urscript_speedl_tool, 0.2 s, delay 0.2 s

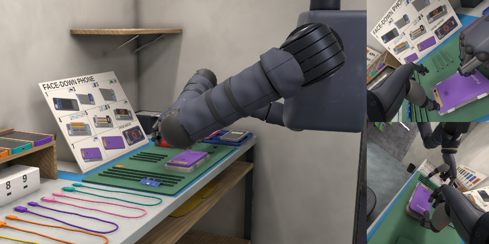R 42 385 1521, -15 94 -31, -41 -34 -85, 13, tips 17 27 107, 17 67 108, 6 43 74, -10 40 66, -22 39 60. L -30 356 1411, 0 100 -1, 92 0 -40, 88, tips 15 5 125, 24 -99 125, 6 -98 125, -10 -40 66, -22 -39 60. Base. Camera 1291, 0 20 98, 100 0 0

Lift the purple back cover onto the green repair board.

speedl(in_tool([-0.002, -0.002, 0.009, -0.03, -0.01, 0.00]), a=5) # right
rq_move(219) # right
set_thumb([0.000, 0.000, 0.000]) # right
set_index([0.000, 0.000, 0.000]) # right
set_middle([0.000, 0.000, 0.000]) # right
set_ring([0.000, 0.000, 0.000]) # right
set_little([0.000, 0.000, 0.000]) # right
speedl(in_tool([0.037, 0.007, 0.038, 0.00, 0.01, 0.02]), a=5) # left
rq_move(20) # left
set_thumb([0.000, 0.000, 0.000]) # left
set_index([0.000, 0.000, 0.000]) # left
set_middle([0.000, 0.000, 0.000]) # left
set_ring([0.000, 0.000, 0.000]) # left
set_little([0.000, 0.000, 0.000]) # left
set_base([0.000, 0.000, 0.00])
